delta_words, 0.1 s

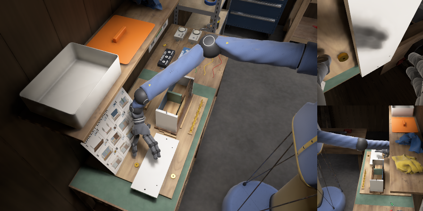R -84 1231 605, 17 67 -72, 77 -56 -33, 149, tips 0 -87 177, 15 83 178, -15 86 178. Base. Camera 1332, -1 79 61, 100 1 0

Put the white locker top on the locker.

R right 6 up 1 near 1 tipaway 3 ccw 1 tipleft 2 open 3t500496500i500508499m500505500 B500500500
